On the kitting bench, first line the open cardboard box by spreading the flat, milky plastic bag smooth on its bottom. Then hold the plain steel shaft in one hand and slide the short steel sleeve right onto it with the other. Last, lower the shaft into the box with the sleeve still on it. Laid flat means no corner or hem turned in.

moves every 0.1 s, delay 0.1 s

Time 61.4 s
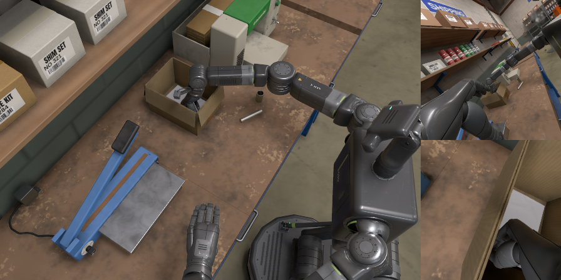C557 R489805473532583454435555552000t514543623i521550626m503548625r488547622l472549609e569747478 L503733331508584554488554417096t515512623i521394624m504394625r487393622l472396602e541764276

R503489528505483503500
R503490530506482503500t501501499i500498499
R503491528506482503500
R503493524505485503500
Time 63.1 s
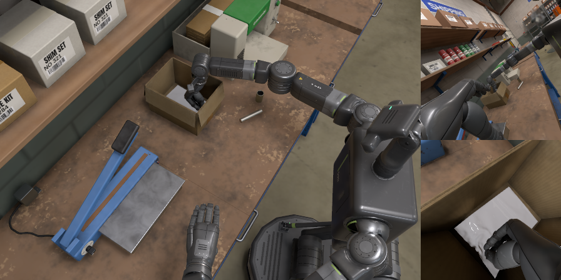C557 R497808487548583473420555525000t514542623i522551625m504550625r488551622l472553609e571749480 L503733331508584554488554417096t515512623i521394624m504394625r487393622l472396602e541764276

R509510496499500498500
R505508496
R503506499i500494499m500498500r500496500l500497500
Rt501507498i499492497m500496499l500496500
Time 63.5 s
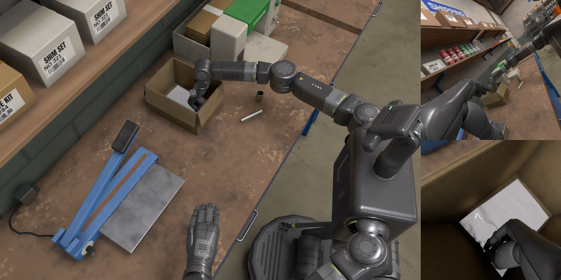C557 R500812485550582472421557524000t514542623i522551625m504550625r488551622l472553609e572751481 L503733331508584554488554417096t515512623i521394624m504394625r487393622l472396602e541764276

R501502500t502512496i498489496m500495498
Rt502513496
hold
R502500500i499490496
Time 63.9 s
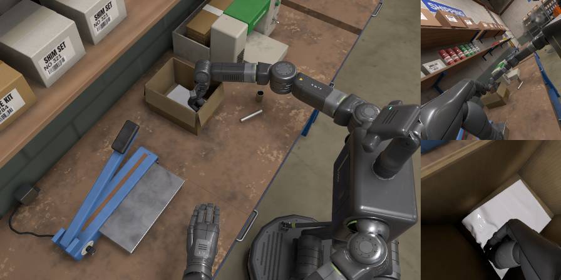C557 R500813485550582472421557524000t514542623i521549625m504547625r488547622l472549609e572751481 L503733331508584554488554417096t515512623i521394624m504394625r487393622l472396602e541764276

R502498500
R502493500
R502488500
R502485501500497500500
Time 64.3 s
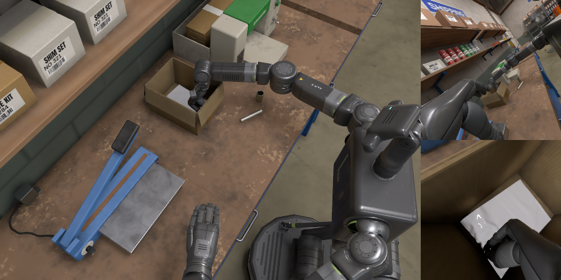C557 R500812485550582472421557524000t514543623i521549625m504548625r488547622l472549609e572750482 L503733331508584554488554417096t515512623i521394624m504394625r487393622l472396602e541764276

R502486503500493500500
R502490506501487499500
R502495507502483499500t502510497i499494498m500499499r500504500l500504500
R503497507502481499500t502507498i499496498m500500499
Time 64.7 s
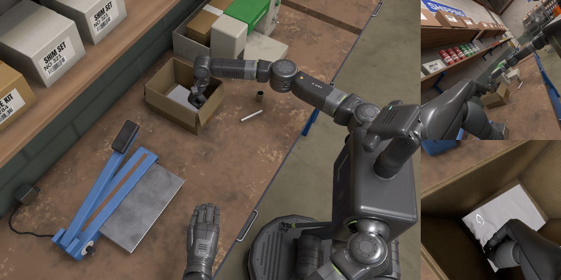C557 R501808487554581479419557514000t514543623i521549625m504548625r488547622l472549609e570748479 L503733331508584554488554417096t515512623i521394624m504394625r487393622l472396602e541764276

R504497508501480499500t501500500i500500499m500502500
R504497509501479499500i500499499
R504497509502480499500t501501499
R504498508502481499500m500499500
